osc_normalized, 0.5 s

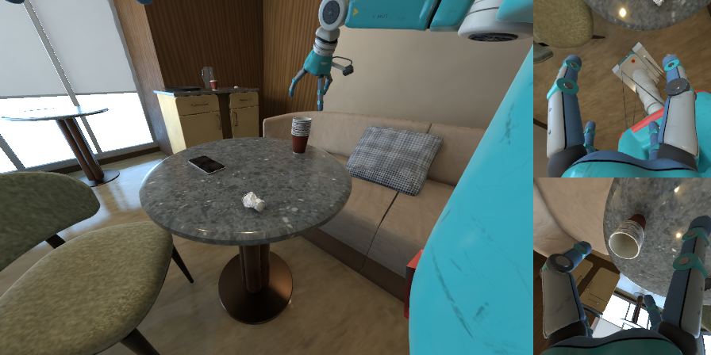R 504 -642 233, 43 -26 -87, 49 87 -2, 106, tips 0 -60 123, 95 0 110, 0 59 123, -95 0 110. L 349 -62 342, 0 0 -100, 0 -100 0, 126, tips 0 73 123, 73 0 123, 0 -73 123, -73 0 123. Camera 140 -65 278, 61 -62 -49, -72 -70 0

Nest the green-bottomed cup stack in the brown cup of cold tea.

[-0.046, 0.035, 0.015, 0.000, 0.000, 0.000, -0.67, 0.000, 0.000, 0.000, 0.000, 0.000, 0.000, 0.000, 0.000, 0.000, 0.000, 0.000, 0.000, 0.000, 0.000, 0.000, 0.000, 0.000, 0.000, -1.00, 0.000, 0.000, 0.000, 0.000, 0.000, 0.000, 0.000, 0.000, 0.000, 0.000, 0.000, 0.000]
